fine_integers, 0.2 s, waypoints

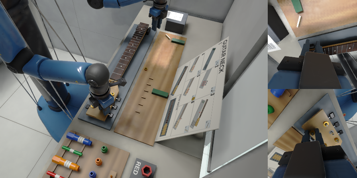R 413 -215 56, 0 0 -100, -87 49 0, 23. L 475 345 89, 0 0 -100, -45 -89 0, 23. Base. Camera 631 -537 742, -16 55 -82, 94 33 3
41287,-21515,5617,15878,-27093,-41,2261,47486,34495,8929,-30560,7234,-7,2268,0,0,0

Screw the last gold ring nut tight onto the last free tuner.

41304,-21412,6389,16149,-27012,39,2962,47490,34496,8925,-30561,7235,-7,2268,-4,3,-2
